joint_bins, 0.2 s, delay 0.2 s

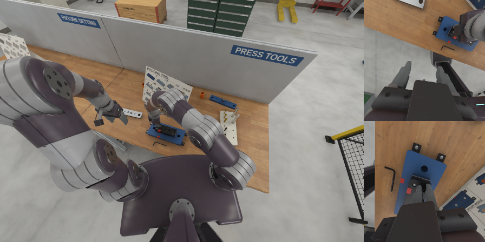R joints -40 65 9 69 -1 37 -56, 445 129 89, 0 -1 -100, 99 10 0, 11. L joints 19 8 13 118 0 40 -34, 359 296 314, 1 0 -100, -25 -97 -1, 66. Torso joints 854. Base. Camera 9 -4 863, 50 -5 -86, -9 -100 0

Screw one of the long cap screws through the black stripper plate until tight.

128 127 129 127 128 128 212 0 128 128 128 128 128 128 128 179 128 128 128 128
